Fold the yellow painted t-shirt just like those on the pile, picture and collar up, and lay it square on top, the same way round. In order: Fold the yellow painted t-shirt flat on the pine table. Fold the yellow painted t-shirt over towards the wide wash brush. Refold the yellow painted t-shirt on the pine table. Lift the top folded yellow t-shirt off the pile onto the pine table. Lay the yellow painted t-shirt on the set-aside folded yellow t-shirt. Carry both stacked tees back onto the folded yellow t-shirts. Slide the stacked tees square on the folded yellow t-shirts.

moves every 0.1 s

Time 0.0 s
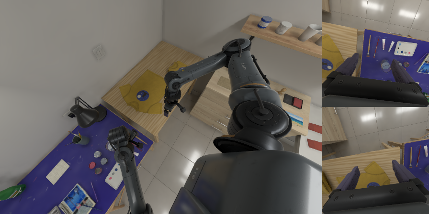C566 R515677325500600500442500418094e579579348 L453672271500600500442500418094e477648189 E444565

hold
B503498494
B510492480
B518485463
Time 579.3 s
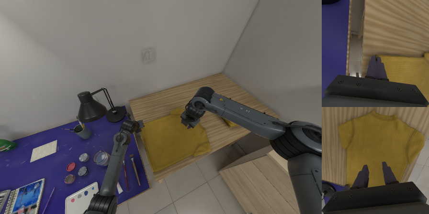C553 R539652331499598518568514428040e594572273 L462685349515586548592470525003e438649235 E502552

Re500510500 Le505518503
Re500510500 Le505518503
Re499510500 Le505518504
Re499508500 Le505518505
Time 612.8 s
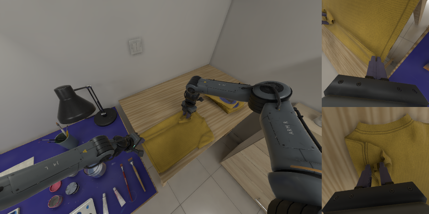C551 R547664364501600500553500415026e592567313 L471662317538581545440559445003e405561239 E470550

hold
hold
hold
R500500500500500500494
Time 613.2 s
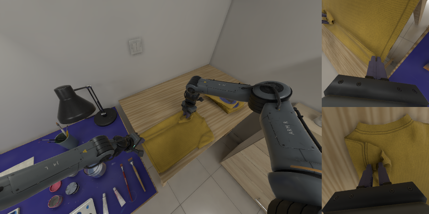C551 R547664364501600500553500415014e592567313 L471662317538581545440559445003e405561239 E470550

hold
hold
hold
R500500500500500500495
hold
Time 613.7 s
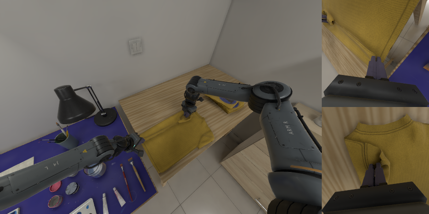C551 R547664364501600500553500415008e592567313 L471662317538581545440559445003e405561239 E470550

R500500500500500500497
hold
R500500500500500500497
hold
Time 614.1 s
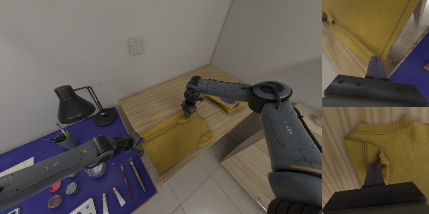C551 R547664364501600500553500415003e592567313 L471662317538581545440559445003e405561239 E470550

hold
R500500500500500500504
hold
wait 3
R500500500
